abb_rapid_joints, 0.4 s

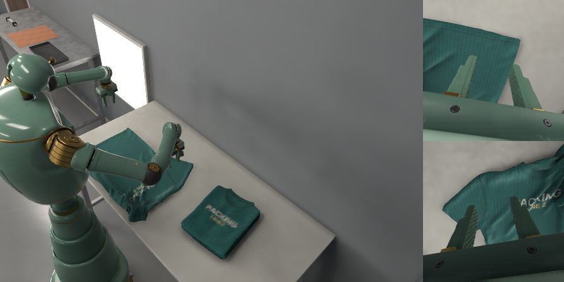R joints 57 40 -66 85 98 -107 -17, 486 -257 257, 1 0 -100, -100 -2 -1, 44. L joints 50 43 -50 73 95 -110 -34, 503 371 255, 0 1 -100, 100 2 0, 45. Torso joints 541. Base. Camera -224 -1188 1496, 53 51 -68, 72 -69 5
T_ROB_R: MoveAbsJ [56.7,39.6,-65.8,84.5,97.7,-106.6,-17.2], vmax, fine, tool0;
T_ROB_R: g_MoveTo 44.5;
T_ROB_L: MoveAbsJ [50.1,43.3,-49.7,73.0,94.8,-109.9,-34.4], vmax, fine, tool0;
T_ROB_L: g_MoveTo 45.1;
Set_torso [540.7];
Set_base [0.0,0.0,0.0];

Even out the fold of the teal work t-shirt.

T_ROB_R: MoveAbsJ [57.5,40.3,-66.0,86.0,98.2,-106.9,-16.3], vmax, fine, tool0;
T_ROB_L: MoveAbsJ [50.5,44.3,-49.9,74.6,95.5,-110.0,-33.6], vmax, fine, tool0;
Set_torso [500.2];
